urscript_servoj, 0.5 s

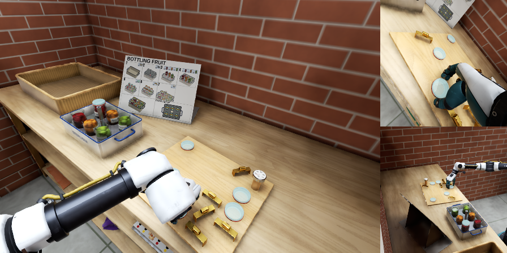R joints 25 68 51 85 -64 -44, 406 -719 33, 0 0 -100, 100 5 0, 61, tips 15 9 125, 24 85 125, 6 85 125, -10 40 66, -21 39 60. Torso joints 278. Base. Camera 112 -816 525, 80 20 -56, 27 -96 4
servoj([0.4450, 1.1863, 0.8827, 1.4819, -1.1240, -0.7712])
rq_move(92)
set_thumb([0.015, 0.009, 0.125])
set_index([0.024, 0.085, 0.125])
set_middle([0.006, 0.085, 0.125])
set_ring([-0.010, 0.040, 0.066])
set_little([-0.021, 0.039, 0.060])
set_torso([0.278])
set_base([0.000, 0.000, 0.0000])

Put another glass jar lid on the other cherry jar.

servoj([0.4509, 1.1807, 0.8755, 1.4757, -1.1243, -0.7768])
rq_move(115)
set_thumb([0.015, 0.013, 0.125])
set_index([0.024, 0.080, 0.125])
set_middle([0.006, 0.080, 0.125])
set_base([0.000, 0.000, -0.0003])
